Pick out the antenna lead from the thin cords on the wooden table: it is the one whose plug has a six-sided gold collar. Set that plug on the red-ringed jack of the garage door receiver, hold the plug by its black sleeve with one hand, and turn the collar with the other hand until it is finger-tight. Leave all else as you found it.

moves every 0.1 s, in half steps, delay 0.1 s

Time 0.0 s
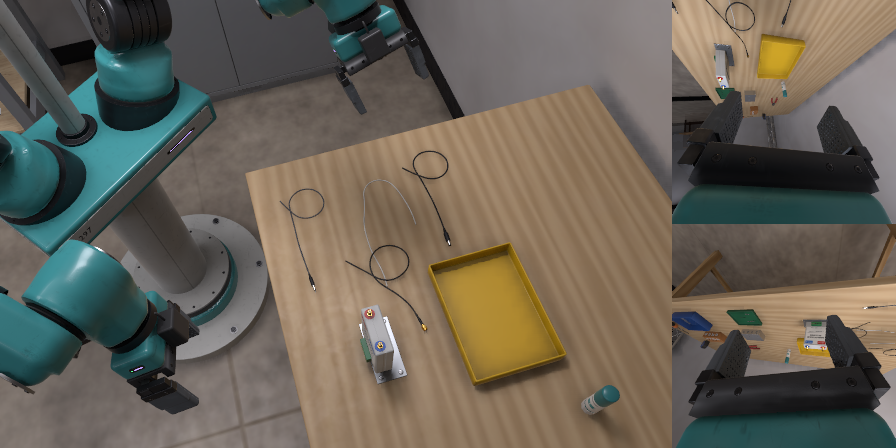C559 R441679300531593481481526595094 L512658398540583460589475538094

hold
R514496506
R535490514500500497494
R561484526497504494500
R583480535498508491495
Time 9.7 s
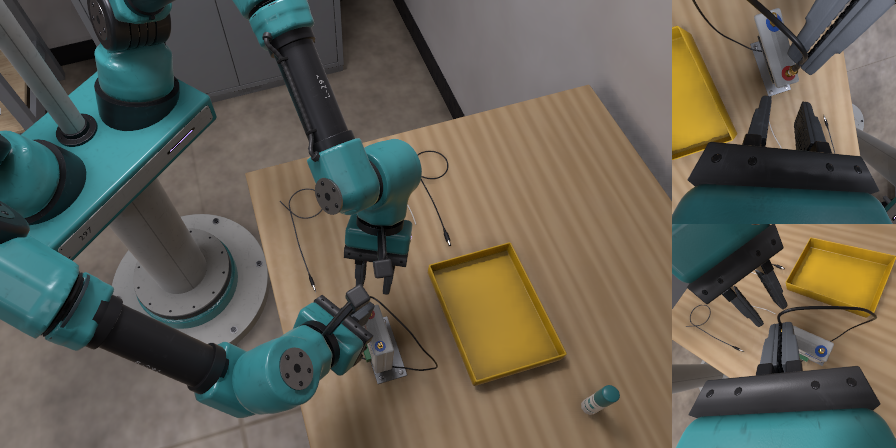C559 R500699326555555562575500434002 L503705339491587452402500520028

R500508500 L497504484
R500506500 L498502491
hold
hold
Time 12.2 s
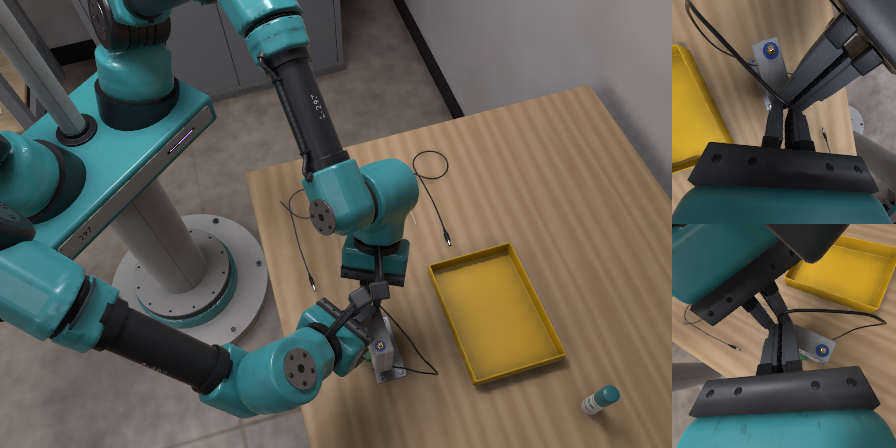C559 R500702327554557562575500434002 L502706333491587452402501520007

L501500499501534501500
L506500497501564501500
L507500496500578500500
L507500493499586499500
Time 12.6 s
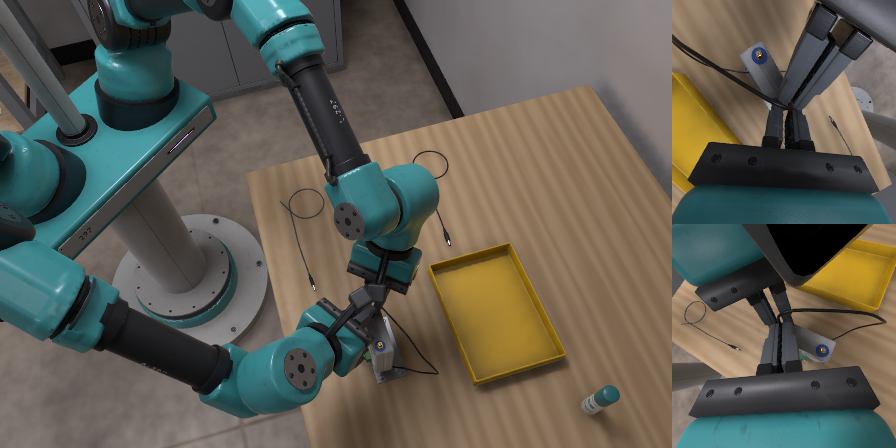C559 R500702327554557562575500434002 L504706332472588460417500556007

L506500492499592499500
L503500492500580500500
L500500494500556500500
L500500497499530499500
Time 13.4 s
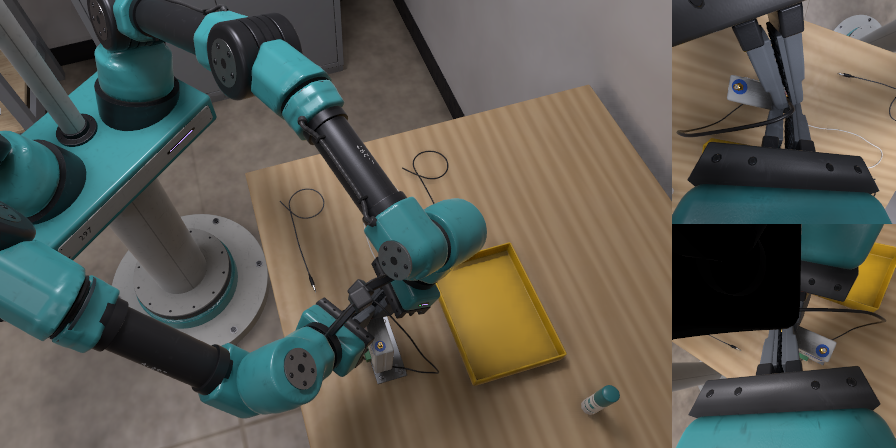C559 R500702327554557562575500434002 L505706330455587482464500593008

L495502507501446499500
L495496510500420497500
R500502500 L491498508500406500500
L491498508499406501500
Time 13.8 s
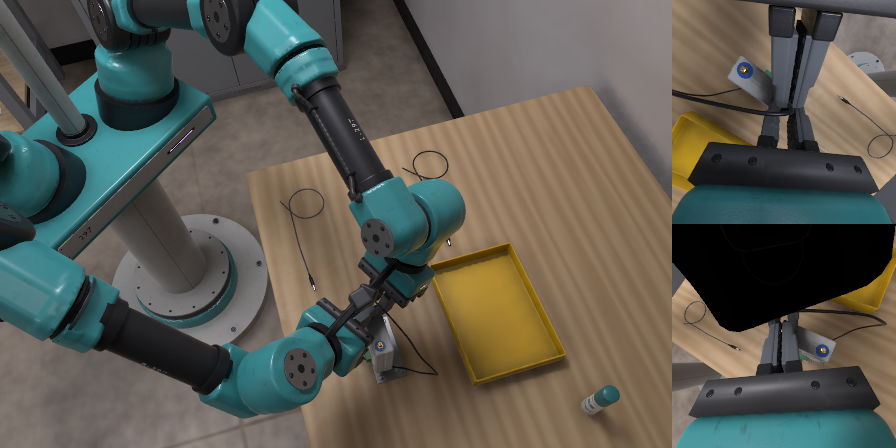C559 R500702327554557562575500434002 L504706332470588462421500561013

L488500505500412500487
L493498504500438500500
L496498501500472500500
L497498500
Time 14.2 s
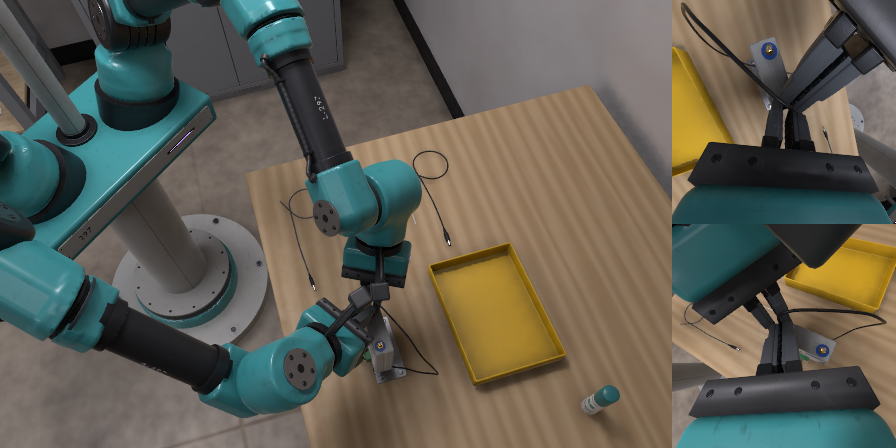C559 R500702327554557562575500434002 L502706333491588453402500519007

L499498501500502500500
L501498499500524500500
L506498497500558500500
L507498496500580500500
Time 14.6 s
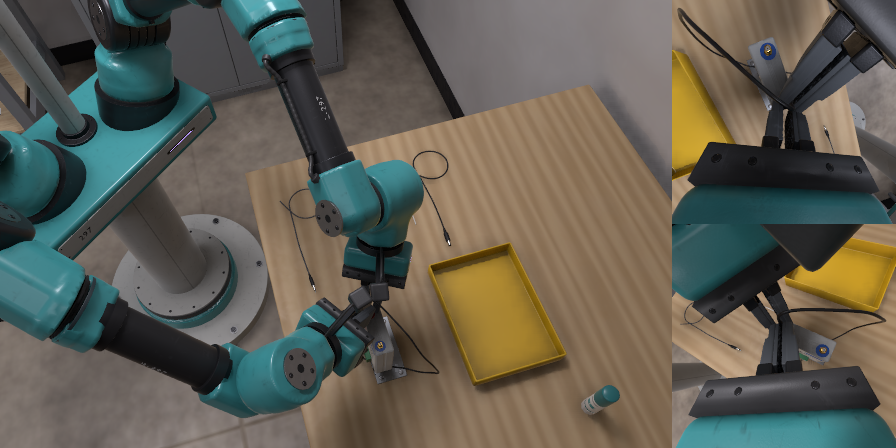C559 R500702327554557562575500434002 L503706332481588456408500538007

L507498493499586499500
L506500492499590499500
L506500492500584500500
L503500494500564500500
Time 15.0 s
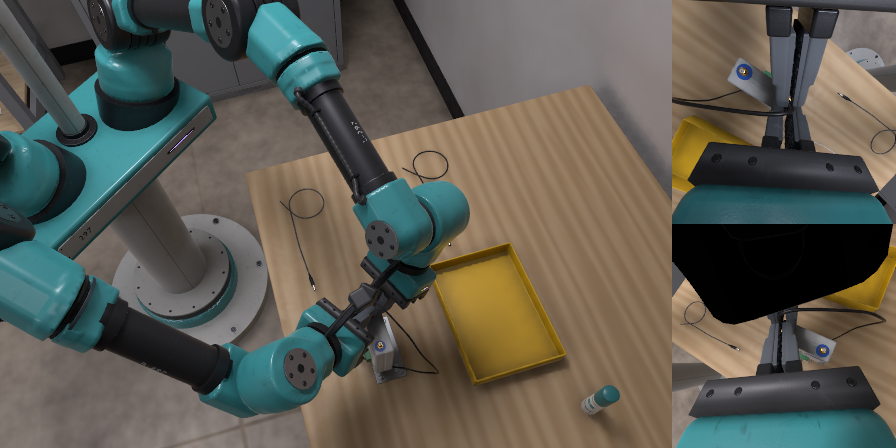C559 R500702327554557562575500434002 L505706331458587476449499586007

L500500497499528499510
L497500503499482499506
L497500506501442499500
L495498510501416499500
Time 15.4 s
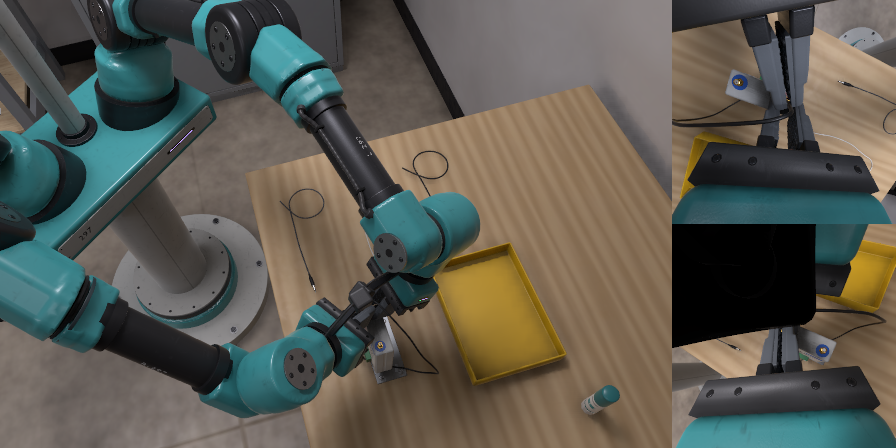C559 R500702327554557562575500434002 L504706331460588473443500582013

L491500508500404500500
L490498507499408499500
L491500505499418499487
L494498503499448501500
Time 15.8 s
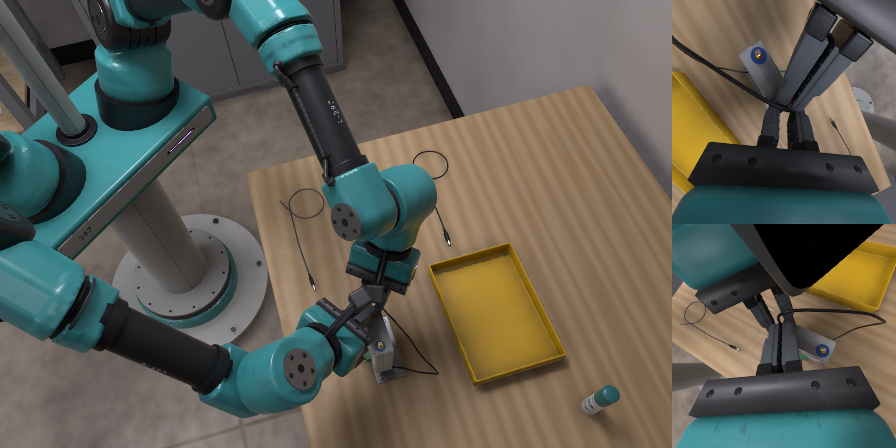C559 R500702327554557562575500434002 L503706333487588454404500528008

hold
L499498501500498500500
L500498500500506500500
L501498499501534499500
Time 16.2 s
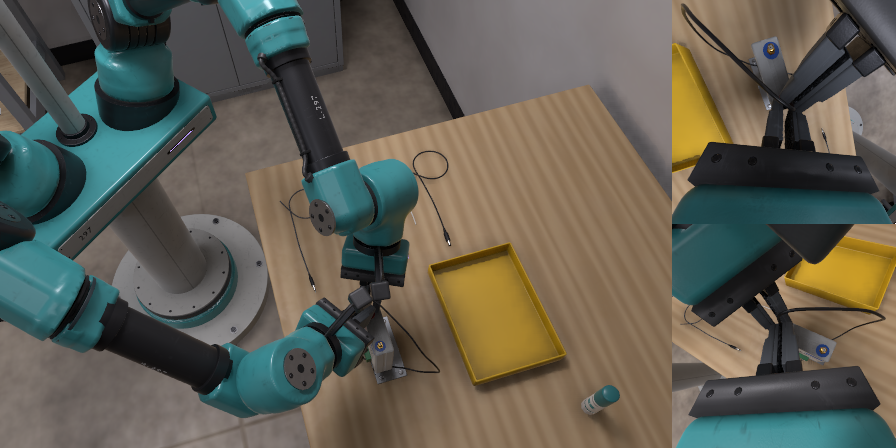C559 R500702327555557562575500434002 L502706333490587452402500520007

L506498497501566499500
L507498496500582500500
L507498493500590500500
L508500490500594500500
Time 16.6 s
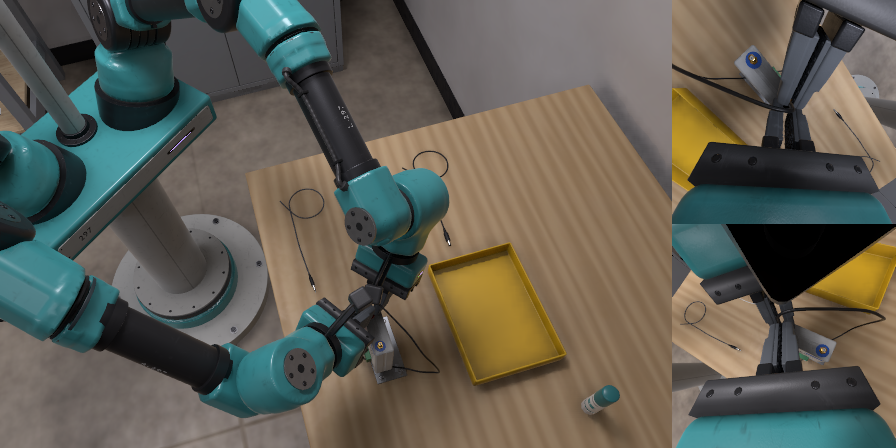C559 R500702327554557562575500434002 L504706332467588465428500569007

L505500493500580500500
L503500494499556499510
L499500499499514499506
L497502503500468500500
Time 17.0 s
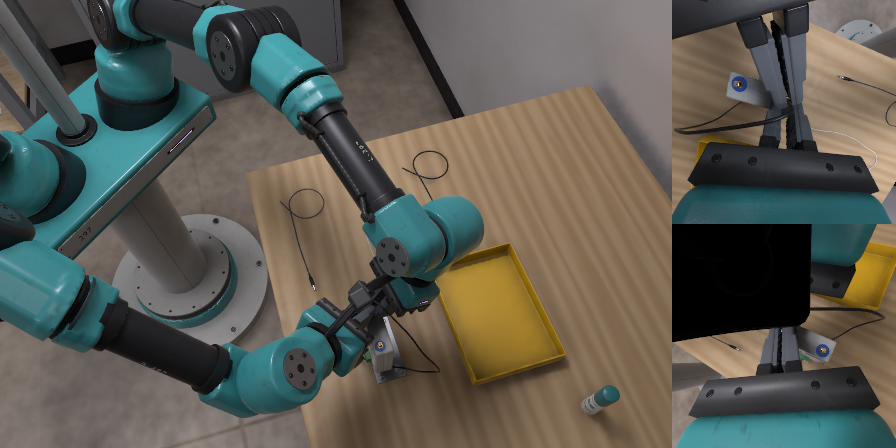C559 R500702327554557562575500434002 L505706330456588480459500591013

L498500507500434500500
L494498508500412500500
L491498508500404500500
L490498507499410499500
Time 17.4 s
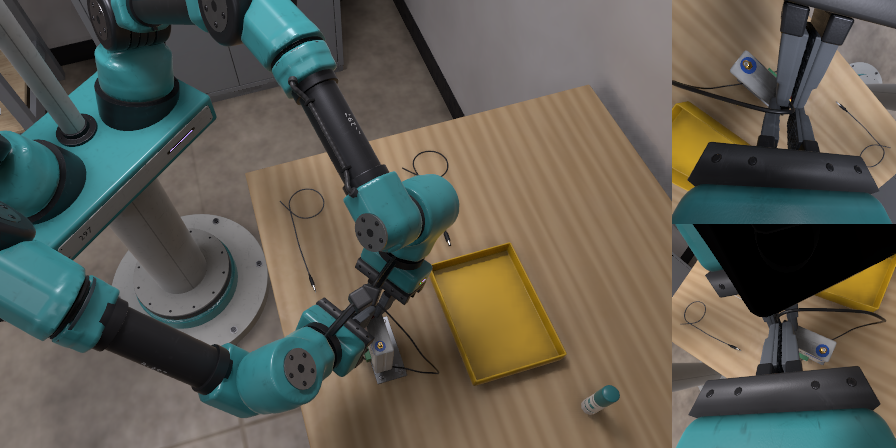C559 R500702327554557562575500434002 L503706332474588459415499552013

L491498505499426499487
L496498501500458500500
L499500499
hold
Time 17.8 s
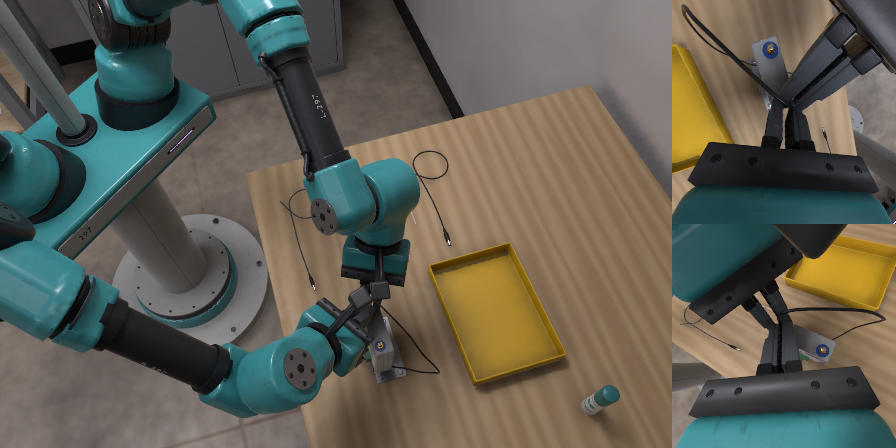C559 R500702327554557562575500434002 L502706333491588453402500520007

L499502499500512500500
L503502497500542500500
L507502496500572500500
L507502493500584500500
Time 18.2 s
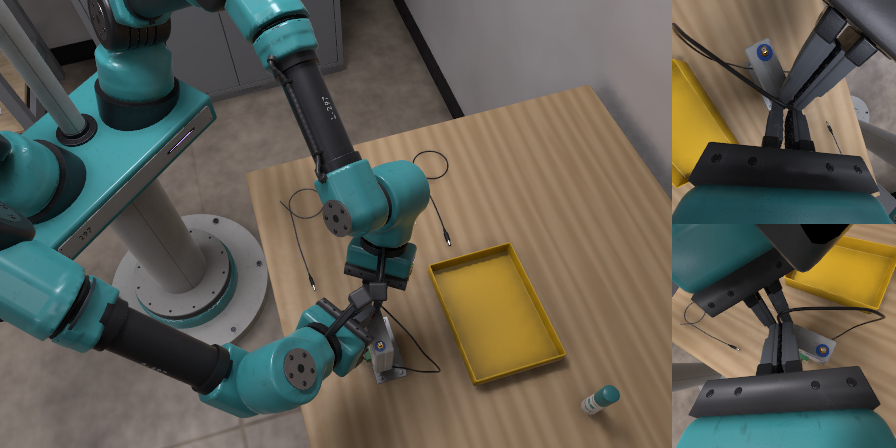C559 R500702327554557562575500434002 L503706332478588457411500546007

L508502490501592499500
L506502489501594499500
L503502492499572499500
L500502494499546499510
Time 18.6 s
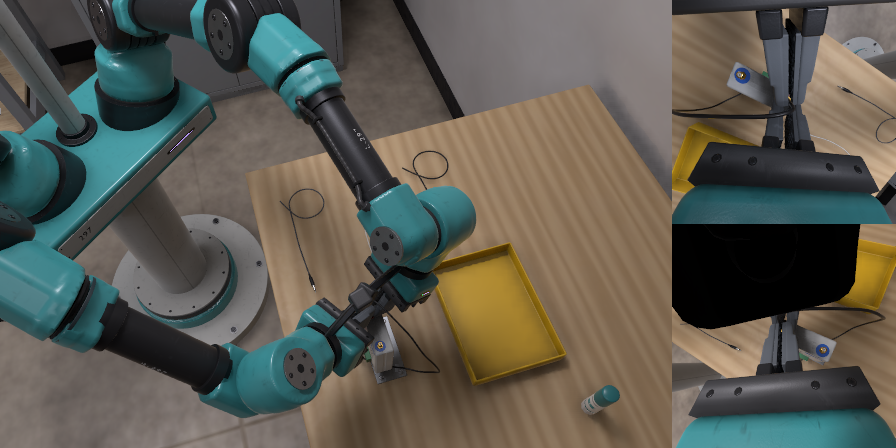C559 R500702327554557562575500434002 L505706331457588478455500589007

L497502500500500500506
L496502504500456500500
L497500508499424499500
L491500508499404499500
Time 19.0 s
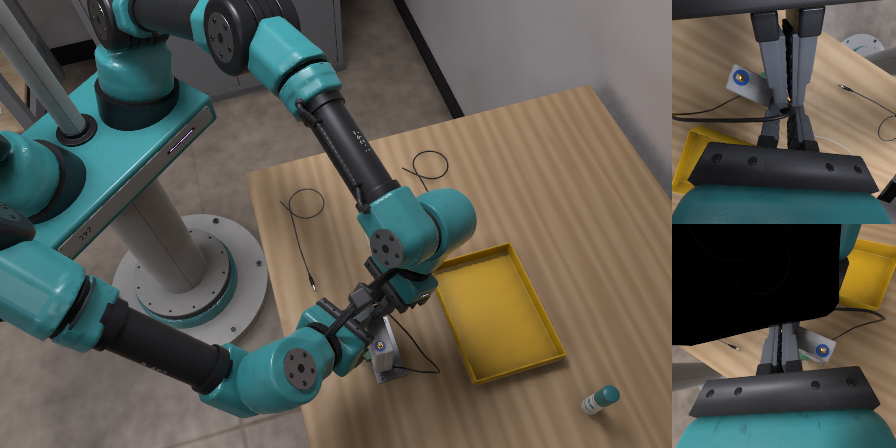C559 R500702327554557562575500434002 L504707331464588469434500575013

L490498509500404500500
L490498507500412500500
L493500501499438501500
L496498498497472500500
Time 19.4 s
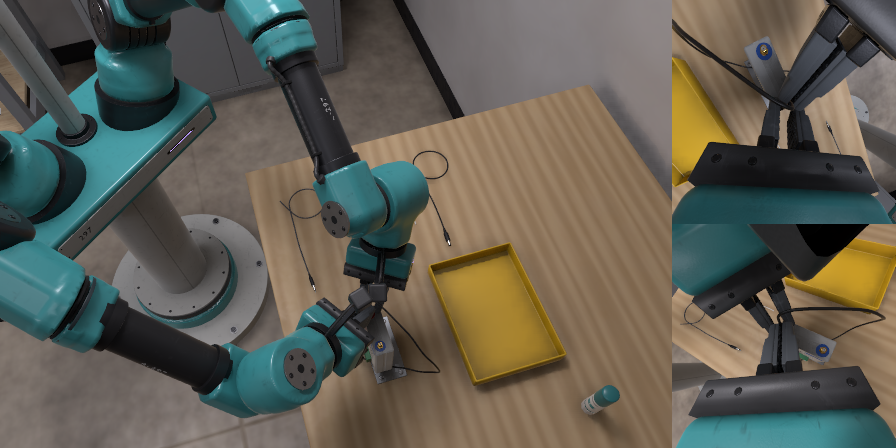C559 R500702327555557562575500434002 L502706333489588453403500523013

L500500500
hold
L500500500500502500487
hold
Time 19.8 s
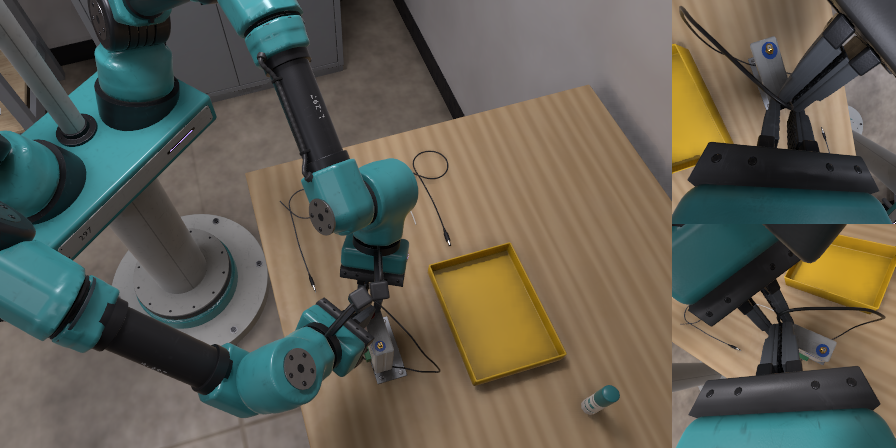C559 R500702327554557562575500434002 L502706333490587452402500520013

hold
hold
hold
L501502499503522500500
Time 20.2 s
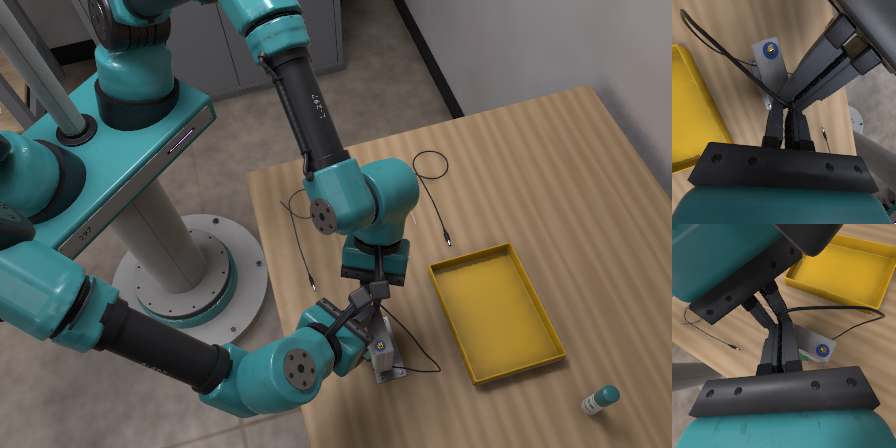C559 R500702327554557562575500434002 L502706333491587452402500520007

L504502496503556500500
L507502496500576500500
L507502493500584500500
L508502490500592500500
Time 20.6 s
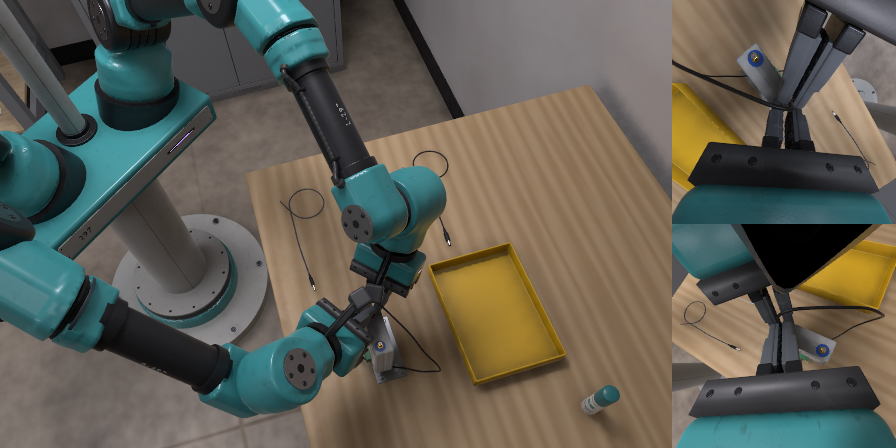C559 R500702327554557561575500434002 L504706332468588464424499565007

L505502490499586499500
L502502493499562499500
L500502497500528497510
L497502503501482499506
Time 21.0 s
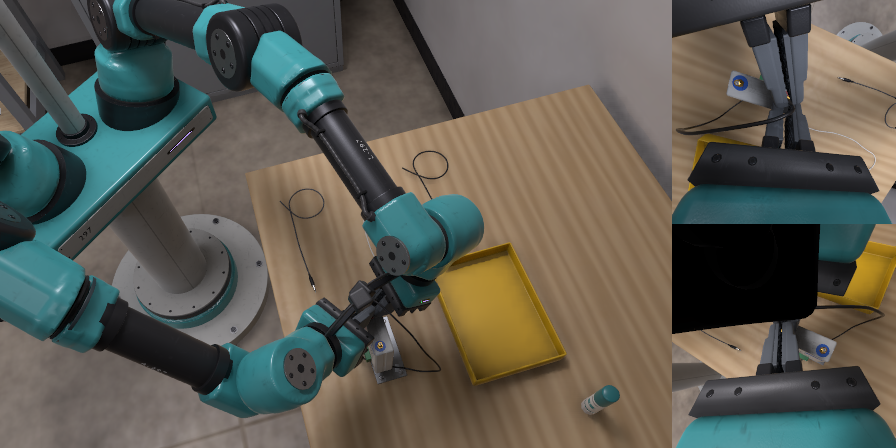C559 R500702327554557562575500434002 L505706331456588481460500592010

L494502505500442500500
L494498508499414499500
L491498508500402500500
L490498507500406500500
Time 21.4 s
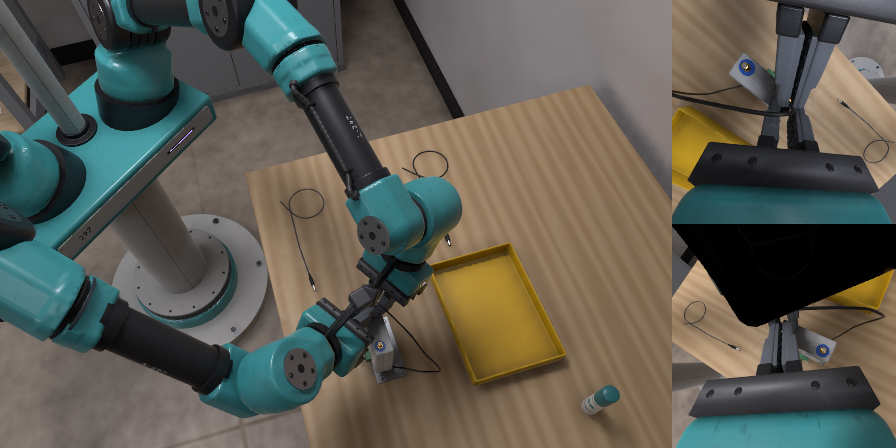C559 R500702327554557562575500434002 L503706332473588461417500556013

L491500505499418499487
L494498503499452499500
hold
hold
